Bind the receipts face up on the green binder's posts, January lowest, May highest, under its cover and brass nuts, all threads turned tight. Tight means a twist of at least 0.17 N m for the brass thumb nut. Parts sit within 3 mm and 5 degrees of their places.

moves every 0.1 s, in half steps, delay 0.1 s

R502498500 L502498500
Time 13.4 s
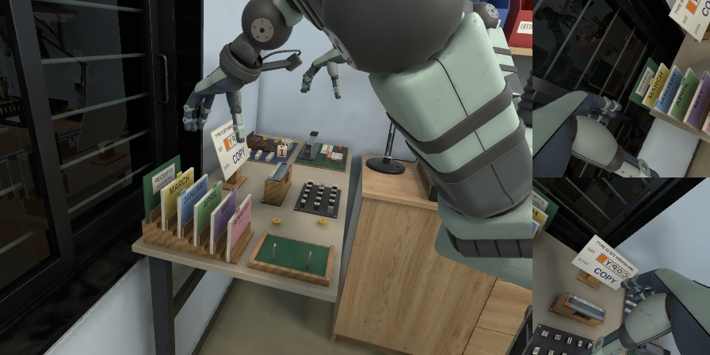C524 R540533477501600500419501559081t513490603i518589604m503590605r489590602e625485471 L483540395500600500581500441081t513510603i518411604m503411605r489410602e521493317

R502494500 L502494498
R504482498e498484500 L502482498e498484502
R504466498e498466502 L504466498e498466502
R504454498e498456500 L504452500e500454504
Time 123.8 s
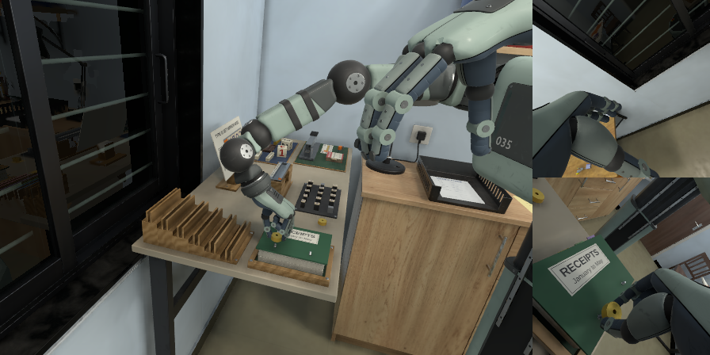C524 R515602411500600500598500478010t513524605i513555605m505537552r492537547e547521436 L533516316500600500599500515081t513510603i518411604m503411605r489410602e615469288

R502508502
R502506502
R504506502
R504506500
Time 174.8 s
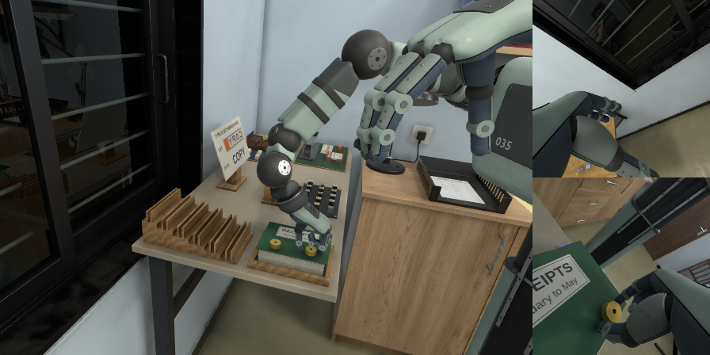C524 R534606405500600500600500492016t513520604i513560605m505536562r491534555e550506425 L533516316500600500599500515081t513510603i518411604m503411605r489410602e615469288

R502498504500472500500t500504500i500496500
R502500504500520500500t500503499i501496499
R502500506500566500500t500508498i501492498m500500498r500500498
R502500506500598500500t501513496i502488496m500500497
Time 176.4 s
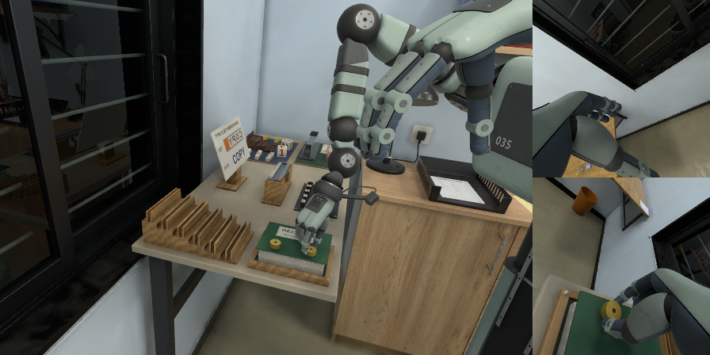C524 R534606406501600500424501435009t512525604i514555605m505537554r491536548e551493452 L533516316500600500599500515081t513510603i518411604m503411605r489410602e615469288

R506500498500570500500
R506500498500568500500
R504500496500572500500
R504500496500576500500
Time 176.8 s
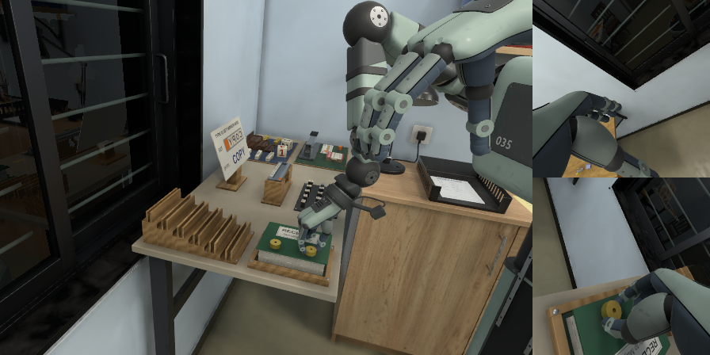C524 R534606406501600500402501481009t512525604i514555605m505537553r491536547e551493437 L533516316500600500599500515081t513510603i518411604m503411605r489410602e615469288

R504498496500578502500
R502500496500588502500t505511496i501487496
R502500496500604500500
R502500498500614500500
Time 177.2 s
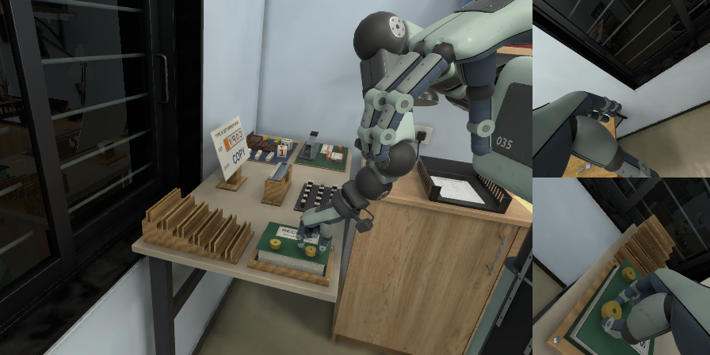C524 R534606406500600499409501541009t513525604i513555605m505537553r491536547e553498420 L533516316500600500599500515081t513510603i518411604m503411605r489410602e615469288

R502500500502618500500e508538460
R502500500502616500500e510536462
R502500500500616500500t503512497i502489497e512530465
R502500500498608500500t501506499i500495499e509528472
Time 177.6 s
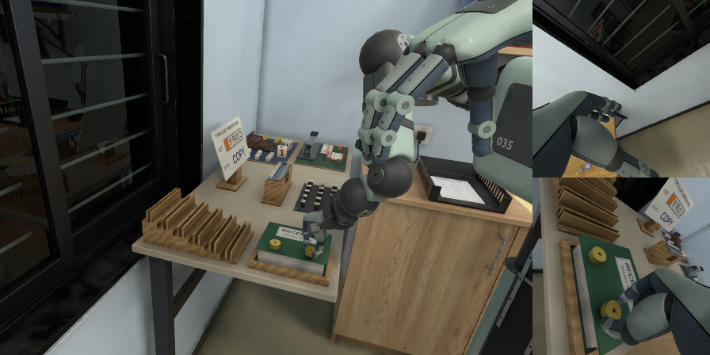C524 R534606405500600500472500596010t514524604i513555605m505537553r491536547e555505412 L533516316500600500599500515081t513510603i518411604m503411605r489410602e615469288

R500500500500594500500t499500500i499500500e505528482
R500498500500564498500t500499500i500501500
R502500502500528500500
Rt501499500i501500500
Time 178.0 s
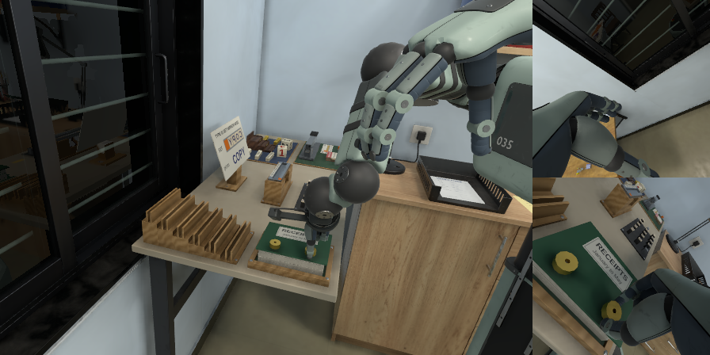C524 R534606405500600500529500596012t513523604i512557605m505537553r491536547e556510408 L533516316500600500599500515081t513510603i518411604m503411605r489410602e615469288

R504498502500500500500t501498500i500501500
Rt501494500i500505500m500500501r500500501
Rt500494500i500507500m500499505r500499504
R502500502t499496500i500505500m500500505r500498505
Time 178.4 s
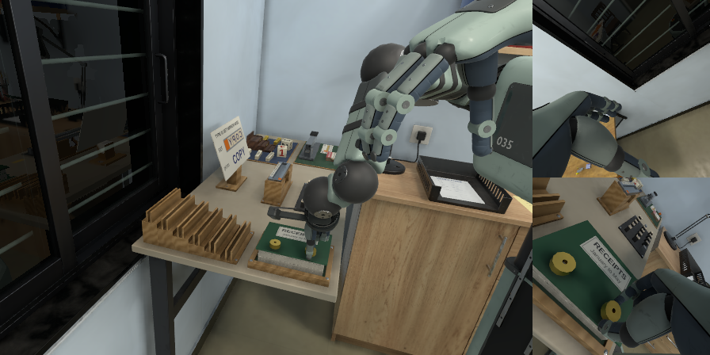C524 R534606405500600500530500595017t514519604i513560605m505537554r491536548e556511408 L533516316500600500599500515081t513510603i518411604m503411605r489410602e615469288

Rm500500505r500498506
R502498502498496500500m500500505
R502496502498488500500r500500503
R502496502500456500500
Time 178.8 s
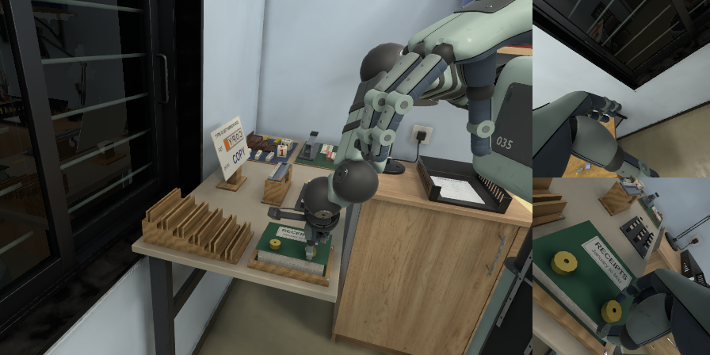C524 R534606405500600500528500596021t513516604i513563605m505537561r491534554e556511408 L533516316500600500599500515081t513510603i518411604m503411605r489410602e615469288

R502498502500414502500m500500501
R504498502500388502500e508456502
R506498502500384500500e499464518
R502498504500382500500e488476535
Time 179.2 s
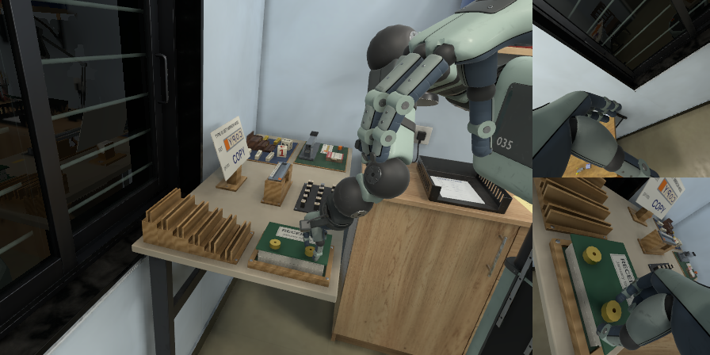C524 R534606405500600500464500593022t513516604i513563605m505537562r491534555e557503408 L533516316500600500599500515081t513510603i518411604m503411605r489410602e615469288

R500500504500380502500e479484551
R500498502500384502500
R502498500498392502500
R502498500498402502500
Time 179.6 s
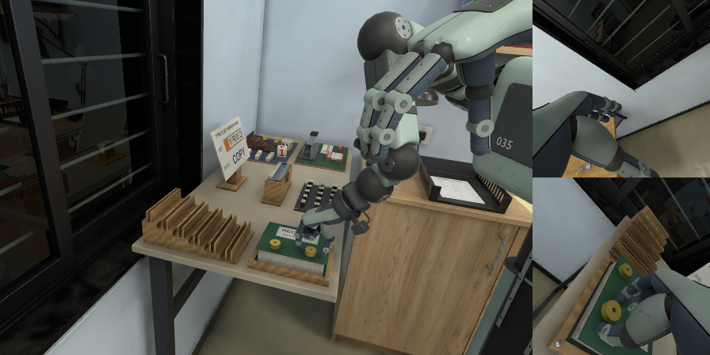C524 R534606405501600500406501533022t513516604i513563605m505537562r491534555e555498417 L532516316500600500599500515081t513510603i518411604m503411605r489410602e615469288

R502498502500416500500
R500498504500426500500
R498498504500432500500
R498498504500430502500
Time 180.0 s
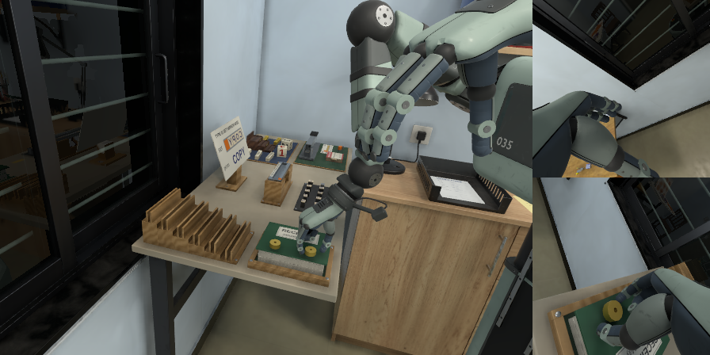C524 R535606405501600500404501473022t513516604i513563605m505537562r491534555e552493433 L533516316500600500599500515081t513510603i518411604m503411605r489410602e615469288

R500498502498428502500
R500498500498426502500e498510570
R498498500500418500500
R500498500500398500500
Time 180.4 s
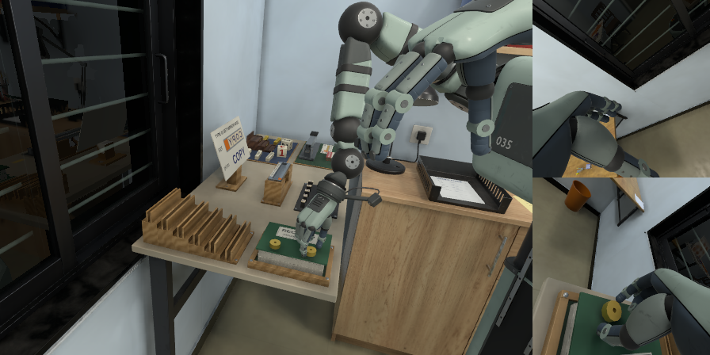C524 R534606406500600500430500428022t513516604i513563605m505537562r491534555e551492450 L533516316500600500599500515081t513510603i518411604m503411605r489410602e615469288

R500498500500384500500
R500500500500378500500
R502500500500380500500
R504500500500378500500
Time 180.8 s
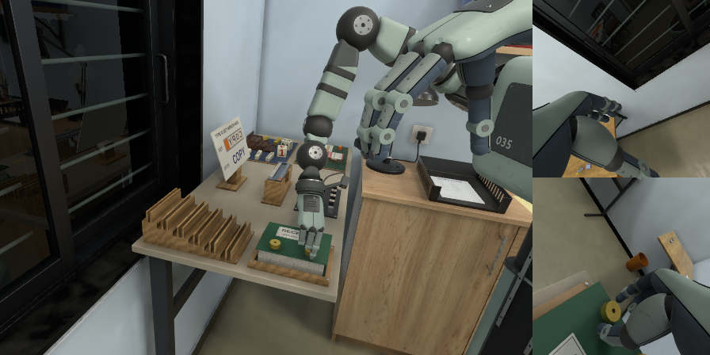C524 R534606406500600500507500400022t513516604i513563605m505537562r491534555e551494451 L533516316500600500599500515081t513510603i518411604m503411605r489410602e615469288

R504498500500378500500
R504498500500380500500
R504500500500380500500t500502500i500498500
R504500500502382500500t500504500i500496500
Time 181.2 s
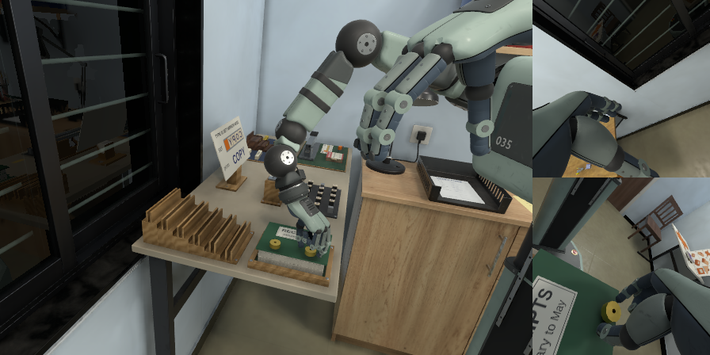C524 R533606405499600499583500444021t513516604i513563605m505537562r491534555e549501436 L533516316500600500599500515081t513510603i518411604m503411605r489410602e615469288

R504498500502394500500
R504498500502416500500t500504500i500496500
R504498502500452500500i500496500
R504500504500500500500t499503500
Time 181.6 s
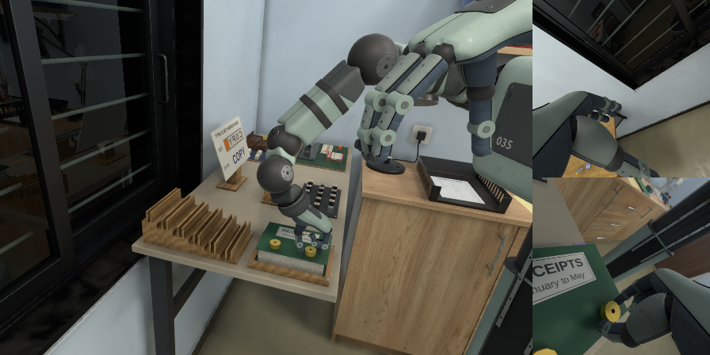C524 R534606405500600500599500511015t513520604i513559605m505537562r491534555e552507418 L533516316500600500599500515081t513510603i518411604m503411605r489410602e615469288

R502500506500548500500t499503500i499497500
R502500506500588500500t500502500i500498500
R502500506498608500500t501507499i501494499m500500498r500500498
R502498502498614500500t501511497i502489497m500500497e489470598
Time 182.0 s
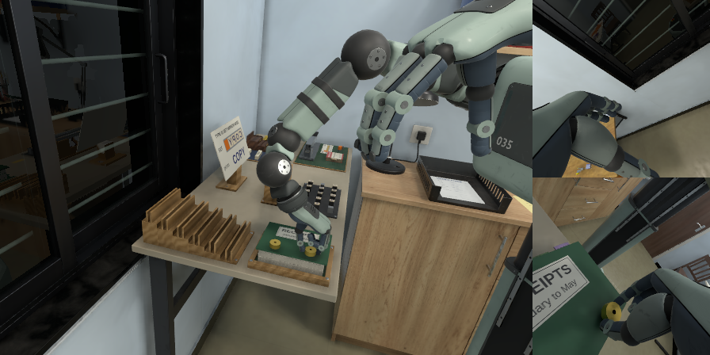C524 R534606405500600500595500470012t512522604i513556605m505537562r491534555e550506425 L532516316500600500599500515081t513510603i518411604m503411605r489410602e615469288

R502496500500616500500t502511497i502488496r500500497
R502496500500614500500t502513497i502486496m500500497
R502498500498616500500r500500498
R502498502498616500500i501487496m500500497r500500498
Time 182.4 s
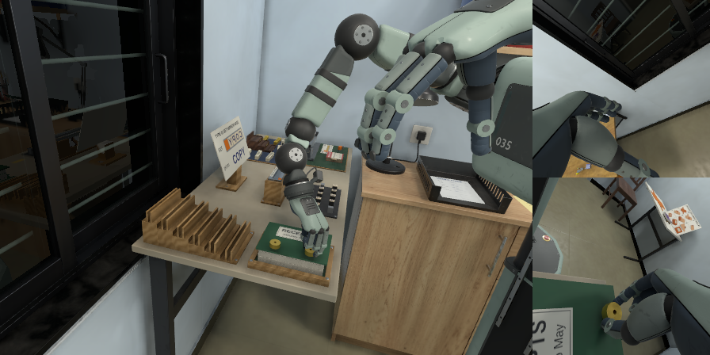C524 R534606405500600500540500408010t512524604i514555605m505537558r491534552e549498444 L533516316500600500599500515081t513510603i518411604m503411605r489410602e615469288

R502498502500616500500t502513496r500500498
R502498502500614500500
R500498502500610500500t503511497i501488497m500500498r500501498
R500498502500596502500i502489497m500500498r500501498
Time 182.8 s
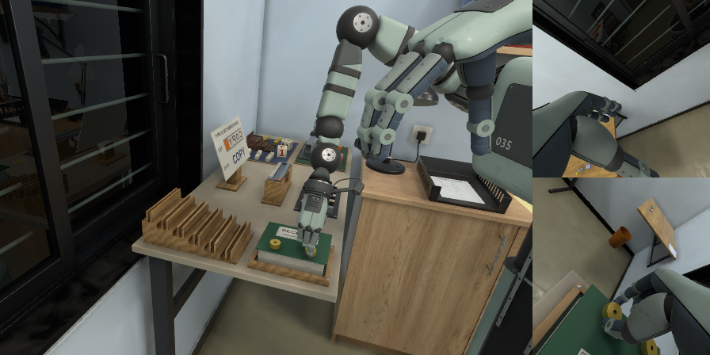C524 R534606405501600500456501410009t512524604i513555605m506537556r491534550e551494454 L533516316500600500599500515081t513510603i518411604m503411605r489410602e615469288

R500498500500586502500t502510497m500500498r500501498
R502500500500580500500i501489497m500501498r500501498
R502500500500574500500t501509498i500490497e498500430
R502498500500570500500i501489497r500501499
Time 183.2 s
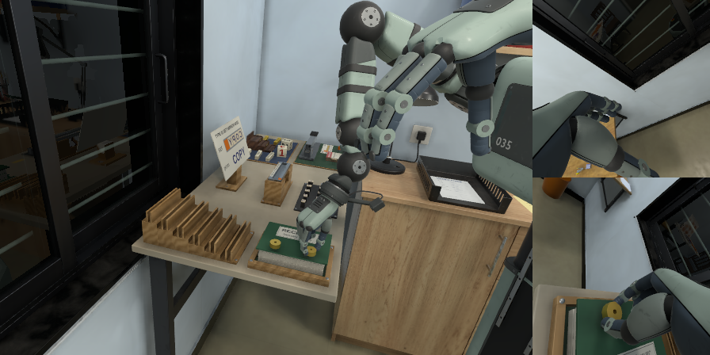C524 R534606405501600500412501453010t513524604i513555605m506537553r491536547e551492446 L533516316500600500599500515081t513510603i518411604m503411605r489410602e615469288

R502500502500568500500
R502500502500574500500i502490497
R502498500500578500500
R502500500502584500500t502508498i501491498
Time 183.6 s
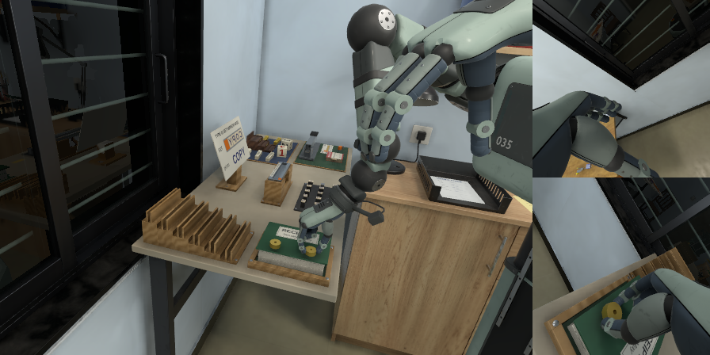C524 R534606405501600499400501503010t512524604i513555605m506538553r491536547e552495429 L533516316500600500599500515081t513510603i518411604m503411605r489410602e615469288

R502500502502598500500
R502500502500610500500i501490497
R502500502500616498500i501491498
R502500502500618498500t502507498i500492498e510530464
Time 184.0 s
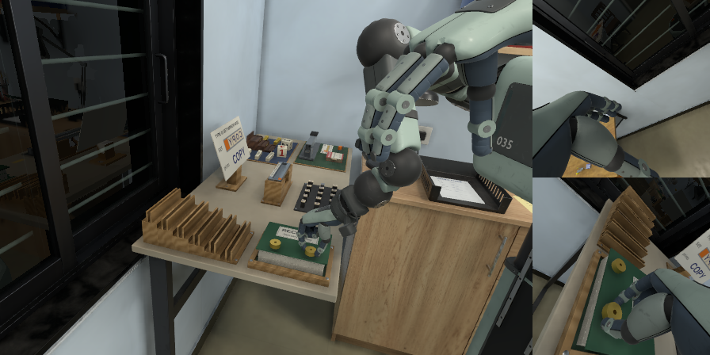C524 R534606405500600500428500569010t512524604i513555605m506538553r491536547e554501416 L533516316500600500599500515081t513510603i518411604m503411605r489410602e615469288

R504500502500618498500t502506498e512528465
R504500502500612500500t501504499i500495499e507532474
R504500500500598500500t500501500i501499500e505528482
R504500500498574498500t499500500i501501500
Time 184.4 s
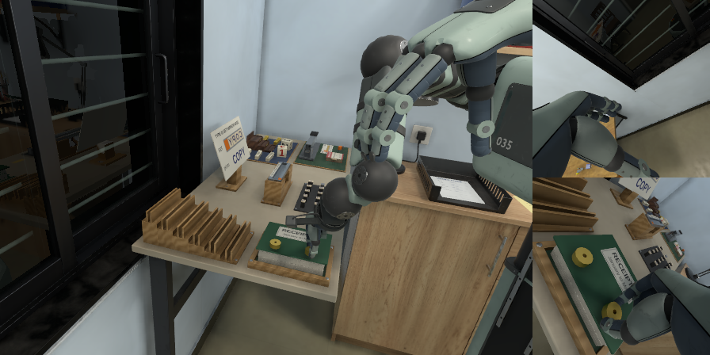C524 R534606405500600500504500600011t513523604i512556605m506538553r491536547e556507410 L533516316500600500599500515081t513510603i518411604m503411605r489410602e615469288

R504500500498532498500t499500500e502508494
R504500502500486500500t500499500i500500499
R504498502500434502500t500498500i500501500
R502498502500396500500t500496500i500503500e508462498
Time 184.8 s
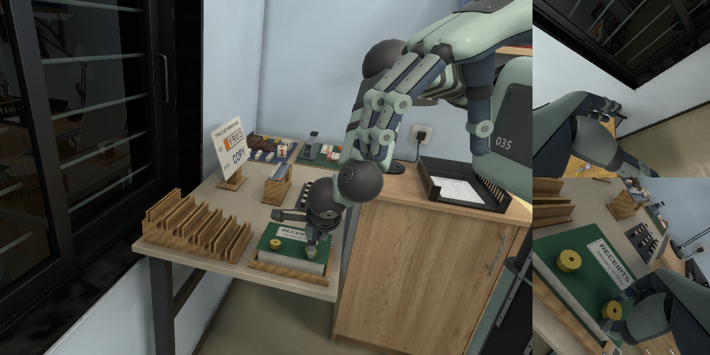C524 R534606405500600500515500599013t513523604i513558605m506538553r491536547e557509408 L533516316500600500599500515081t513510603i518411604m503411605r489410602e615469288

R502498504500382500500t500493500i500506500m500499504r500499503e501464512
R502498504500378502500m500500505r500498505e490474530
R502498502500380502500i499502500m500500505r500498506e486476539
R500498502500382502500m500500505r500499505
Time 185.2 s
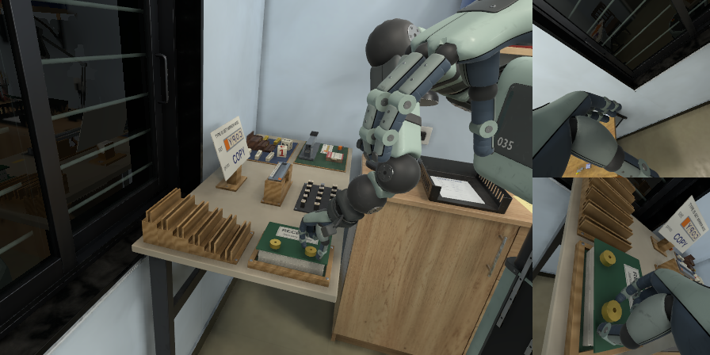C524 R534606405500600500434500575021t512517604i513564605m506537557r491535550e557501411 L533516316500600500599500515081t513510603i518411604m503411605r489410602e615469288

R500500502498390500500m500499504
R502498502498398500500m500499503r500500502
R502498502500412502500m500500502
R500498502500422502500r500500501
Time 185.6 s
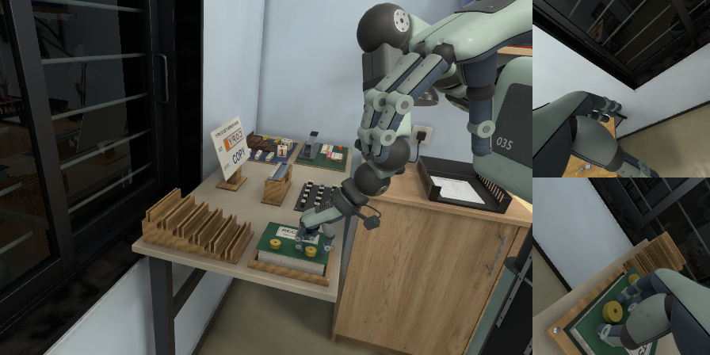C524 R534606405501600500400501505022t512516604i512563605m506536561r491534555e554495421 L533516316500600500599500515081t513510603i518411604m503411605r489410602e615469288

R500498502500430500500
R500498504500430500500
R500498502498428500500
R498498500498426502500
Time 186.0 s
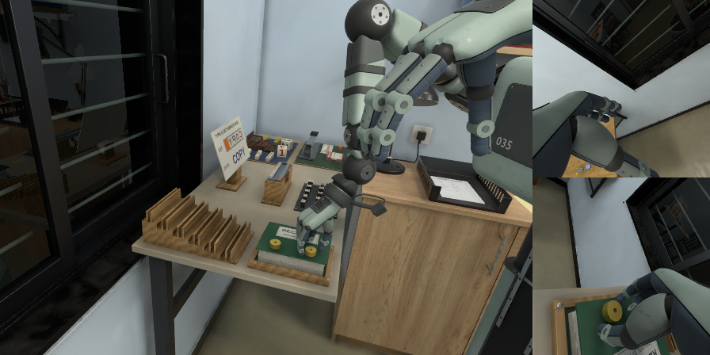C524 R534606406501600501411501455022t512516604i512563605m506537562r491534555e552491438 L533516316500600500599500515081t513510603i518411604m503411605r489410602e615469288

R498498500498422502500
R500498500500408500500
R502498500500388500500
R502498500500380500500
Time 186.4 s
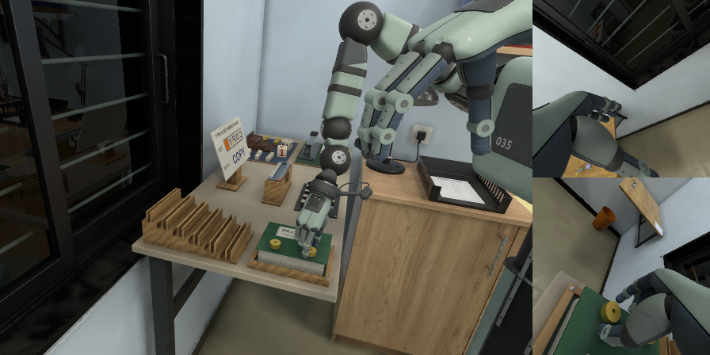C524 R534606406500600501455501411022t512516604i512563605m506537562r491534555e552492449 L533516316500600500599500515081t513510603i518411604m503411605r489410602e615469288

R502500500500378500500
R502500500500378500500
R504500500500378500500
R504498500500380500500
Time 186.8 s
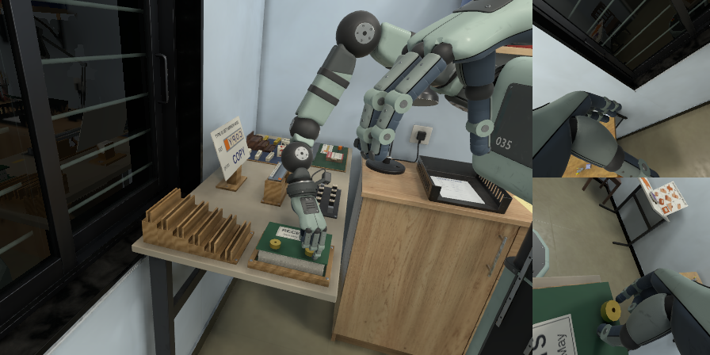C524 R533606406500600500542500409022t512516604i512563605m506537562r491534555e550497444 L533516316500600500599500515081t513510603i518411604m503411605r489410602e615469288

R504498502500380500500t500501500i500498500
R504500500502382500500t500505500i500494500
R506500500502386500500
R506498500502404500500t500504500i500494500
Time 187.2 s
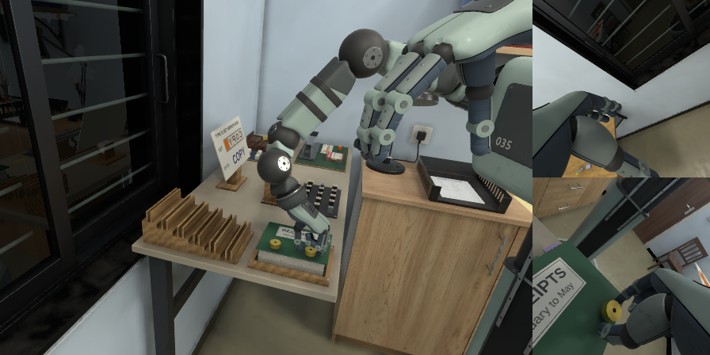C524 R533606405500600500597500476018t513518604i512560606m506537562r491534555e549505428 L533516316500600500599500515081t513510603i518411604m503411605r489410602e615469288

R504498502500432500500t500504500i500496500
R502500502500464500500
Rt500501500i501496499
Rt500506499i501491498m500500499r500500499
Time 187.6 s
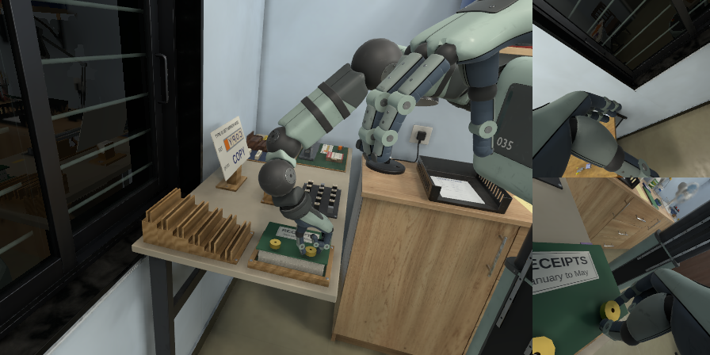C524 R534606405500600500598500519012t513522604i512556606m506537562r491534555e553509415 L533516316500600500599500515081t513510603i518411604m503411605r489410602e615469288

Rt501508498i502489497m500500497r500500497
R502498504500504500500t501509498i502489497
R502498504500520500500t501509497i502488496m500500497
R502498504500542500500t501510497i502487496m500500497r500500498
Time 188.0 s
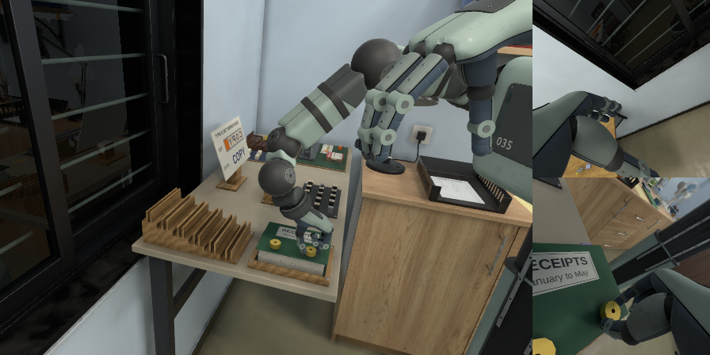C524 R534606405500600500599500516010t513523604i513555605m506537559r491534553e553509415 L533516316500600500599500515081t513510603i518411604m503411605r489410602e615469288

R502498504500574500500i502488496r500500498
R500496504500600500500i502488496m500500497r500500498
R502496504498612500500t503511497r500500498
R502498504498616500500m500500498r500501498e495460588
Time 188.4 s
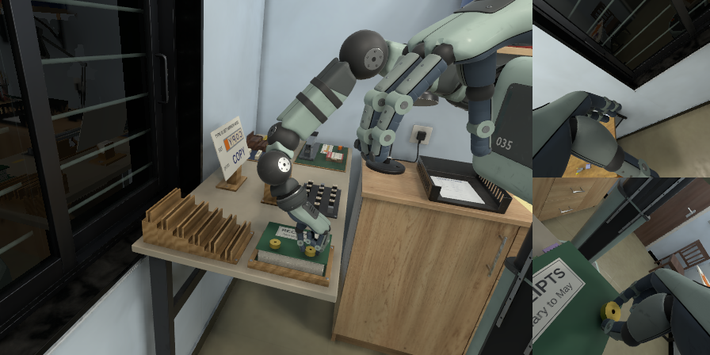C524 R534606405500600500591500458010t511523604i513554605m506537556r491534550e550506427 L533516316500600500599500515081t513510603i518411604m503411605r489410602e615469288

R502498502500618500500t504511497m500500498r500501498
R502496502500616500500r500501498
R504496502498616500500
R504498502498618500500t504511497m500501499r500501499
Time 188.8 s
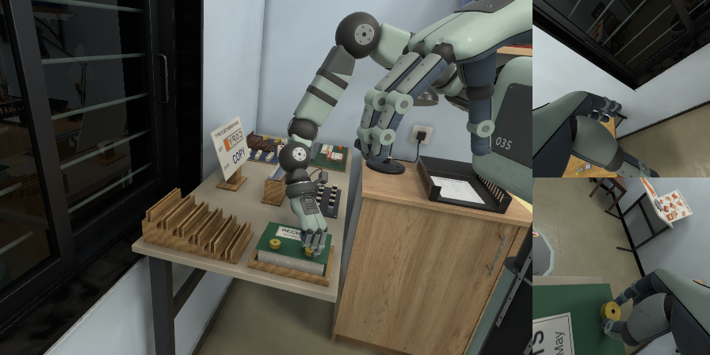C524 R534606405500600500528500404010t511523604i513554605m506537554r491535548e549498443 L533516316500600500599500515081t513510603i518411604m503411605r489410602e615469288

R504498502500618500500
R504496502500614500500
R506496500500602500500
R506498500500590500500
